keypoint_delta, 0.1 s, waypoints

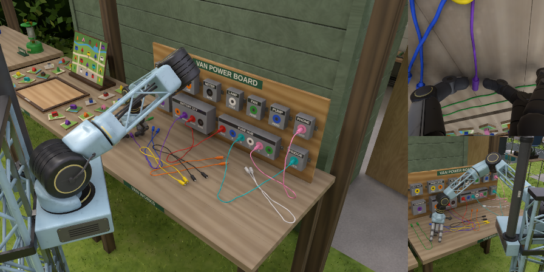R -361 978 1503, -16 97 18, -90 -7 -43, 26, tips 0 -26 158, 30 124 157, 0 24 160, -30 125 157. Base. Camera 985, 0 54 84, 100 -1 0

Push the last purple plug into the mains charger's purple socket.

R500505500496499498505500502t500502500i500500500m500499500r500500500 B500500500
